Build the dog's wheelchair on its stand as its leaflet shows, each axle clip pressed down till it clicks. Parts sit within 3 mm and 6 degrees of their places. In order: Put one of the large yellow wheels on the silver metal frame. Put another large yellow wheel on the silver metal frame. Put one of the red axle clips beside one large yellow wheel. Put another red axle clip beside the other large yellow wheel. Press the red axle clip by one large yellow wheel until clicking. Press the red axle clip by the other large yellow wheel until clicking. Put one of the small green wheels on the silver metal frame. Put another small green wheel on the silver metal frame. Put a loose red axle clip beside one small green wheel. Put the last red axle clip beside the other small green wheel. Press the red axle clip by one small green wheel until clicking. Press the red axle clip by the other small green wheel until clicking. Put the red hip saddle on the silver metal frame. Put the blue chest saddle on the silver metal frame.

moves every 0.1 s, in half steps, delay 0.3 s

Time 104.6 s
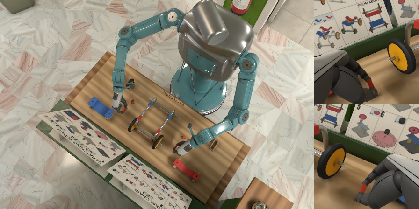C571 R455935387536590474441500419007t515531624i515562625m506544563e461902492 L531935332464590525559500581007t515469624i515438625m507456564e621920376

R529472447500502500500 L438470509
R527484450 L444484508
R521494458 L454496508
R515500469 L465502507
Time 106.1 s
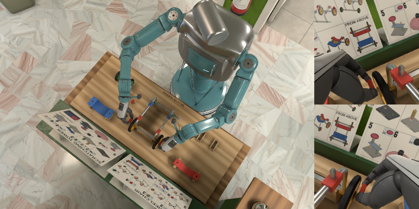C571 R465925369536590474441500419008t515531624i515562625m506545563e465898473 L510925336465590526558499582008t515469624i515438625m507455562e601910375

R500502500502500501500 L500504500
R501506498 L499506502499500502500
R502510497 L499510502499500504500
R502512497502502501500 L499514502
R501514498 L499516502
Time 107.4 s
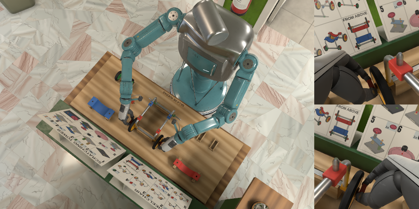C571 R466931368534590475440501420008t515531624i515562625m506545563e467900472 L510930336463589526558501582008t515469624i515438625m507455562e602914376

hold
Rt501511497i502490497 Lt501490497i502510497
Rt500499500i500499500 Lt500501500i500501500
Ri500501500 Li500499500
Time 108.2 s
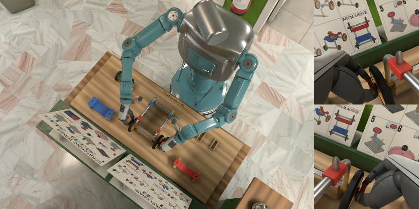C571 R466931368534590475440500420010t515529624i515564625m506545563e467900472 L510931336463589525558501582010t515471624i515436626m507455562e602914376

Rm500499503 Li500498500m500500501
Ri500501500m500499506 Lt500501500m500501505
Rt500499500i500501500 Li500499500m500501506
R500498500502500504500 L500498500497500498500m500500506
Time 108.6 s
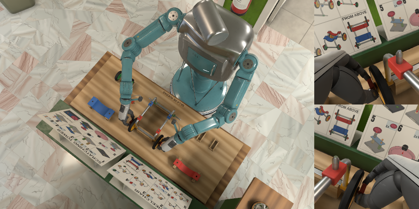C571 R466931368534591475440501420014t515527624i516566625m506545563e467900472 L510931336463589526558500582014t515473624i515434626m507455562e602914376

R503494500506500509500m500498504 L499494502493498490500m500502505
R504490498511502516500m500498504 L496490502489496482500m500502504
R505486496517504525500e503470472 L495486504483496475500m500501503
R505486496520504527500t500505500i500495500m500502503 L495486504480496473500t500496500i500506500m500499503
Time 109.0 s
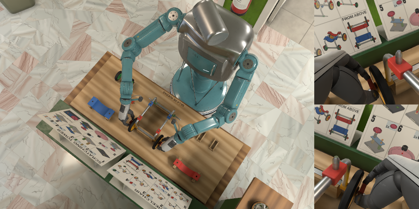C571 R466931368533591476440500420014t515526624i516567625m507544568e467900472 L510931336465590524558501582015t515474624i515432626m507456569e602914376

R504484498517504525500 L495486504480496473500
R503490500511504518500i500495500 L496490502485496479500t500496500i500506499
R501496498507502510500t500504500i500495500 L499494502493498490500t500501500
Rt500501499i500497499 Lt500497499i501505498
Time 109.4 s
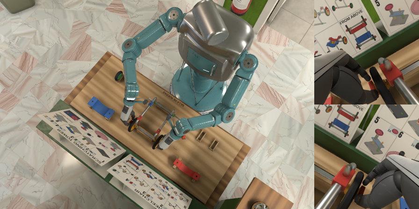C571 R466928368517598486438499422011t515528624i516565625m507543573e467895467 L510928336481597512555501583011t515472624i515435626m507457573e597909375

Rt500506498i500494498m500500499 L500500500498500499500t500492498i501508498m500500497
Ri501494498m500500497 Lt501488497i501509498
Lm500500497
Rm500500497 Li501509497m500500497
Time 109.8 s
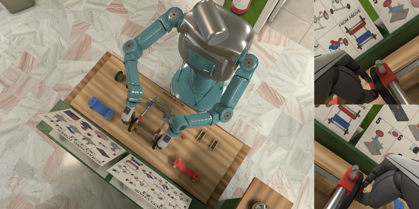C571 R466927368510599490437499422006t515531624i516561625m507544574e469893464 L510927336487599507554501584009t515472624i516439625m507457574e594906375

Rm500500497 Lm500500497
Rm500500497 Lm500500497
Rt500503499m500500497 Lt501489497m500500497
Ri500497499m500500497
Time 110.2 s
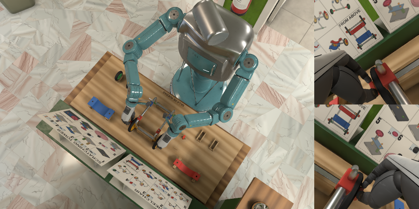C571 R466927368510599490437499422002t515534623i516558624m507544570e469893464 L510927336488599506554501584008t515471624i516440625m507457570e594906375

Rm500500497 Lm500500497
Rm500500497
hold
Rm500501498 Li501509498m500499498
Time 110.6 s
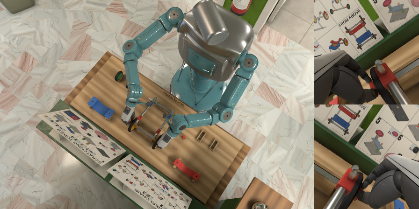C571 R466927368510599490437499422000t515536623i516557624m507544567e469893464 L510927337488599506554501584008t515471624i516440625m507456566e594906375

hold
L500502500
L500506500i501508497
Rt500503500 L499510502t500495499
R500500500i500497499 L499512502
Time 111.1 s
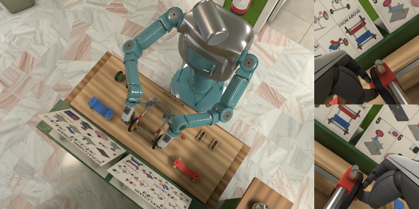C571 R466927368510599490437499422000t515536623i516557624m507545563e469893464 L510927336488599506554502584000t516465623i516443624m507456563e594906375

Lt500498500i500502499m500500502
Lt500504501i499494501m499501504
Lt500509501i499489501m499501509
Ri501496499 Lt500510502i499488502m500501506
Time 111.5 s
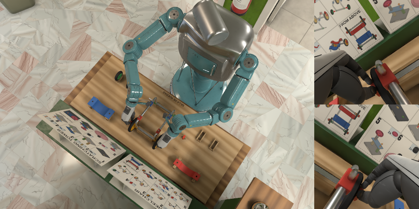C571 R466927368510599490437499422000t515536623i516557624m507545563e469893464 L509927336487599506554502584000t515465623i516444624m507456563e594906375

Rm500500499 Lt500510501i499490501m500500503
Rt501503499 L502506501t500509501i500496500m500500502
Lt500509502i500499500m500500502
Rt500504499 Lt500505501i500501500m500500502
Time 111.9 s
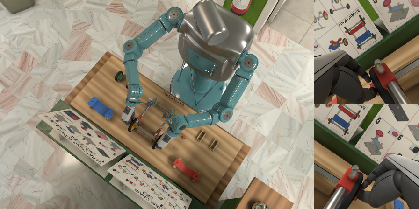C571 R466927368510599490437499422000t515536623i516557624m507545563e469893464 L509928336487599506554502584008t515469623i515435625m506457571e594906376

Ri500496499 L500498500t500499500m500500502
Ri500495498 L500494500t500496500
Rt501504498 L500492500
Rt501505498 L500492500t500498500
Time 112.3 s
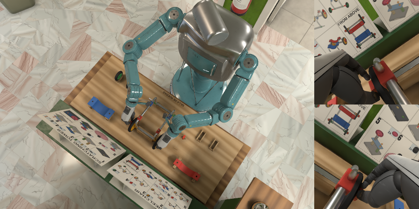C571 R466927368510599490437499422000t515536623i517557624m507545563e469893464 L510929337488599506554501584019t515478625i515431625m506457573e594907376

hold
hold
Ri501494498 Lt500496500i500503500
Lt500494500i500505500
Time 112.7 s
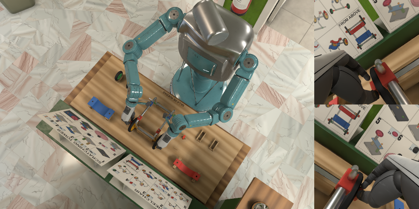C571 R466927368510599490437499422000t515536623i516557624m507545562e469893464 L510927336488599506554501584015t515474625i515432625m506457574e594906375

Lt500494500i500505500
Lt500494500i500505500
Lt499495500i500505500
Lt500497500i501506500
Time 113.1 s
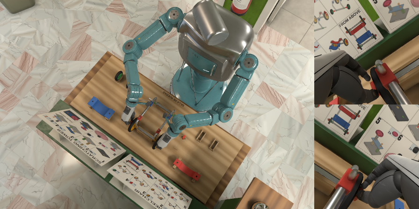C571 R466927368510599490437499422000t515536623i516557624m507545562e469893464 L510927337488599506554501584011t515471625i515434626m506457574e594906375

Lt500497499i500503499
Lt501493498i501506498m500500499
Lm500500497
Lt501492498i501506498
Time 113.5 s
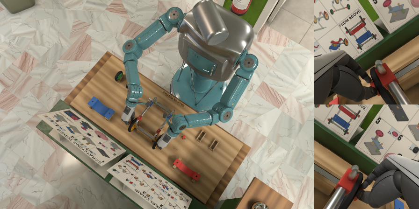C571 R466927368510599490437499422000t515536623i516557624m507545562e469893464 L510927337488599506554502584003t515467625i516440626m506457574e594906375

Lt500494498i501505498m500500497
Lt500493498i501506498m500500497
Lt500494498i500505499m500500497
Lt500497499i500502499m500500497
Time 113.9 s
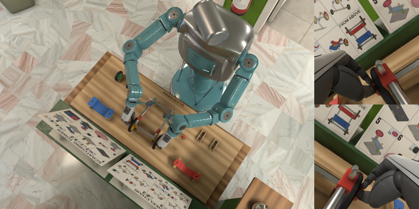C571 R466927368510599490437499422000t515536623i516557624m507545562e469893464 L510927337488599506554502584000t516463624i516443625m506457572e594906375

Lt500496499i500503499m500500497
Lt500495498i501505498
Lt500497499i500503499m500499498
Lt500496499
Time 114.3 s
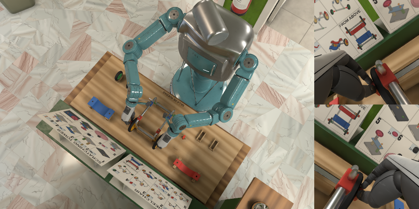C571 R466927368510599490437499422000t515536623i516557624m507545562e469893464 L510927337488599506554501584000t515462624i516442625m507457568e594906375

Lt500497499
Lt500496499
R500502500 Lt500495498i501505498
L500504500t500494498i501506498m500500499
R500506500 L500506500m500500498
R499510502 L500512500t500496499i500504499m500500499
R499516502 L501518498t501495499i501505499
